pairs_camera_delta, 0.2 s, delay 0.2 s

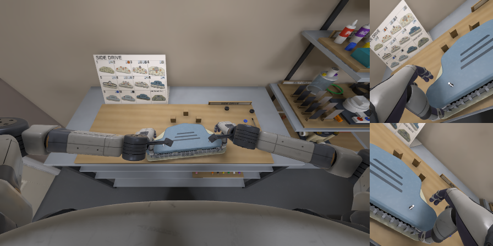R 169 73 655, -1 58 81, -11 -81 58, 77, tips 15 1 124, 23 93 126, 6 92 125, -10 41 63, -22 40 58. L -150 101 635, -1 58 81, 11 81 -58, 77, tips 15 -1 124, 23 -92 126, 6 -93 125, -10 -40 65, -22 -39 60. Base. Head 0 54. Camera 675, 0 -58 -81

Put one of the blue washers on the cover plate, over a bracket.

R: position x=+83 y=-25 z=-1 rotation rx=-0.1 ry=-0.8 rz=-2.2 thumb thumb_x=+0 thumb_y=+0 thumb_z=+0 index index_x=+0 index_y=+0 index_z=+0 middle middle_x=+0 middle_y=+0 middle_z=+0 ring ring_x=+0 ring_y=+0 ring_z=+2 little little_x=+1 little_y=-1 little_z=+1 | L: position x=-75 y=-23 z=-26 rotation rx=-0.1 ry=+1.3 rz=+1.8 grip=+1 thumb thumb_x=+0 thumb_y=+0 thumb_z=+0 index index_x=+0 index_y=+0 index_z=+0 middle middle_x=+0 middle_y=-1 middle_z=+0 ring ring_x=+0 ring_y=+0 ring_z=+0 little little_x=+1 little_y=+0 little_z=+0 | base forward=+0 left=+0 turn_left=+0.0 | head pan=-0.1 tilt=+0.0
